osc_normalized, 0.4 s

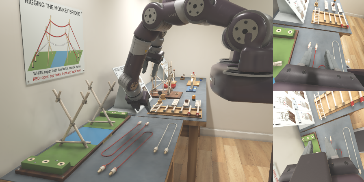R 437 -269 264, 25 -37 -89, -94 12 -32, 42. L 440 -169 106, -9 -75 -66, -99 11 2, 43. Base. Camera 180 892 395, 26 -95 -19, -96 -27 0

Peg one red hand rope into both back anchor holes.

[0.002, -0.197, -0.081, -0.127, 0.306, -0.014, 0.11, 0.008, -0.267, -0.261, -0.013, -0.019, -0.017, 0.09, 0.000, 0.000, 0.000]
